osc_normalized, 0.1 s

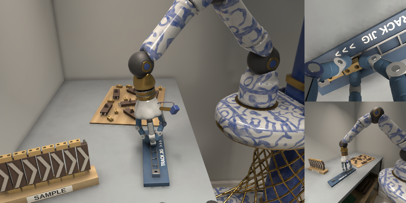R 506 121 885, -11 6 -99, 93 34 -9, 13, tips 0 -14 147, 12 7 146, -14 8 147. Base. Camera 678 843 1375, -21 -88 -43, -97 24 -1

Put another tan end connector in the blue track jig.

[0.000, 0.003, -0.006, -0.029, -0.040, -0.013, 0.99, 0.000, 0.000, 0.000, 0.000, 0.000, 0.000, 0.000, 0.000, 0.000, 0.000, 0.000, 0.000]
